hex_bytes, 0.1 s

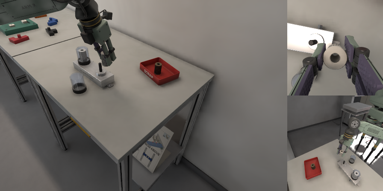R -122 338 595, 17 95 28, 85 0 -52, 31. Base. Camera 1326, 3 66 75, 100 -5 0

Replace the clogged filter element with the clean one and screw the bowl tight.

83C74981E80B7FC7BBC8A800800800
